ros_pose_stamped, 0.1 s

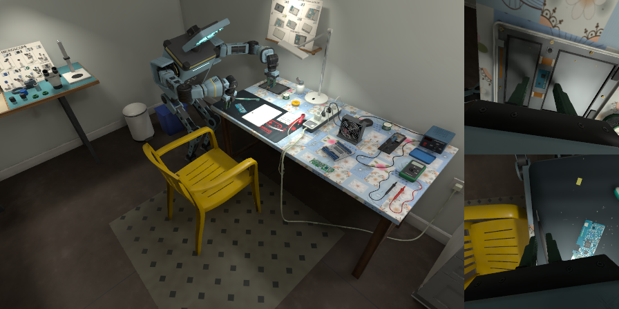R 489 -75 48, -28 0 -96, 1 100 0, 18. L 530 418 21, -1 1 -100, 99 -11 -1, 48. Base. Camera 1619 -1244 1035, -52 54 -66, 76 65 -6
right_pose: {position: {x: 0.4885, y: -0.0752, z: 0.0476}, orientation: {x: -0.006, y: -0.990, z: -0.001, w: 0.142}}
right_gripper: {position: 0.0184}
left_pose: {position: {x: 0.5300, y: 0.4179, z: 0.0207}, orientation: {x: -0.745, y: -0.667, z: 0.001, w: 0.007}}
left_gripper: {position: 0.0482}
base: {forward: 0.0000, left: 0.0000, turn_left: 0.000}

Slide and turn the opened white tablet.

left_pose: {position: {x: 0.5300, y: 0.4179, z: 0.0187}, orientation: {x: -0.747, y: -0.665, z: 0.003, w: 0.006}}
base: {forward: 0.0000, left: 0.0002, turn_left: 0.000}
